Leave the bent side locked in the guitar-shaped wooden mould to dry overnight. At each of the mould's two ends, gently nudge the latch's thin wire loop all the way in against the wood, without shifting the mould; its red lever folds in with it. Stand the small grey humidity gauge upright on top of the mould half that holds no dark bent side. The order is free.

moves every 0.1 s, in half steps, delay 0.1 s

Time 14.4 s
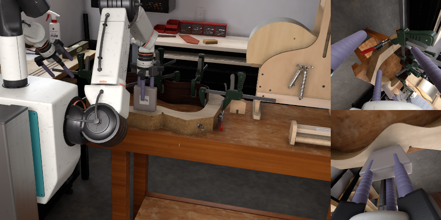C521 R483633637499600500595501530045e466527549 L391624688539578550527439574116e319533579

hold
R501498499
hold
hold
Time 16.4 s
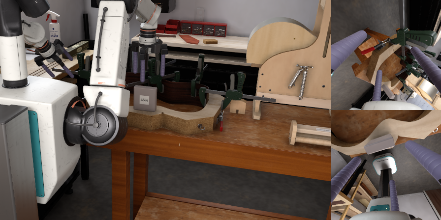C521 R486607629500600500595500531116e467517535 L391624688539578550527439574116e319533579

R506486483
hold
hold
hold
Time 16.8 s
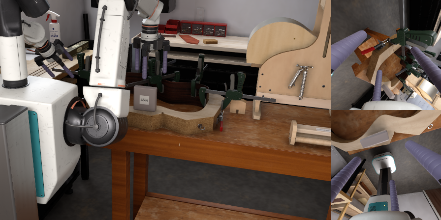C521 R487604625500600500595500531116e467515531 L391624688539578550527439574116e320533579

hold
hold
hold
hold
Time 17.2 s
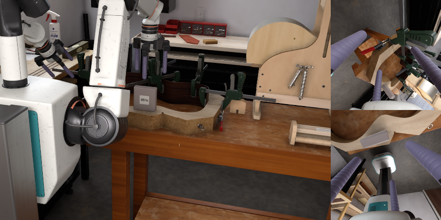C521 R487604625500600500595500531116e467515531 L391624688539578550527439574116e320533579

hold
hold
hold
hold
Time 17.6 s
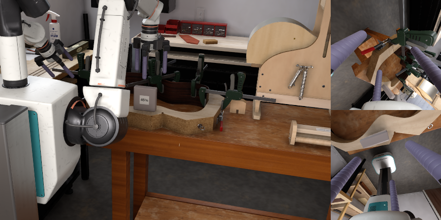C521 R487604625500600500595500531116e467515531 L391624688539578550527439574116e320533579

hold
hold
hold
hold
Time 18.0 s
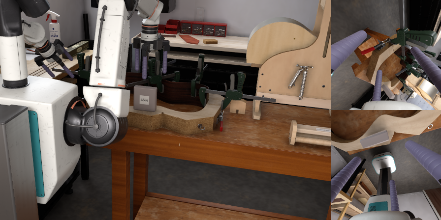C521 R487604625500600500595500531116e467515531 L391624688539578550527439574116e320533579

done
